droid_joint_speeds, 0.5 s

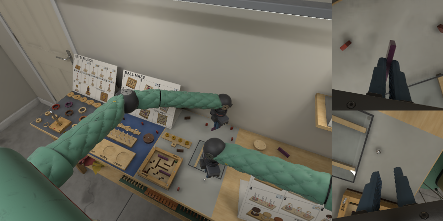R joints 97 50 -113 130 -99 73 -44, 568 -175 142, 0 0 -100, -82 -57 0, 21. L joints 81 8 -95 65 83 -80 21, 908 -121 79, 0 0 -100, -60 -80 -1, 7. Torso joints 777. Base. Camera 148 -210 989, 59 34 -73, 47 -88 -4

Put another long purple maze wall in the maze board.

[0.01, 0.01, 0.00, 0.00, 0.01, 0.00, -0.01, 0.81, 0.04, 0.46, 0.01, 0.84, -0.03, -0.03, 0.78, 1.00, -0.007, 0.000, 0.000, 0.000]
